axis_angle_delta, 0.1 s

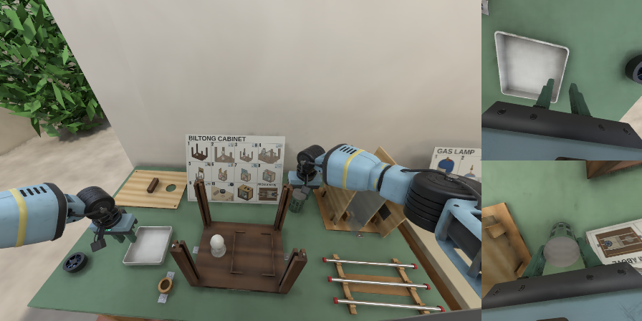R 590 -291 79, 1 0 -100, 16 99 0, 58. L 483 356 57, 0 0 -100, 10 100 0, 30. Base. Head -6 40. Camera 154 -8 660, 76 -7 -64, -10 -100 0

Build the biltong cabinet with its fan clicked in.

right position: -0.2 0.0 2.0; rotation: 0.00 0.00 -1.00 1.5; gripper: 4.9
base: 0.0 0.0 0.0
head: 0.0 0.1
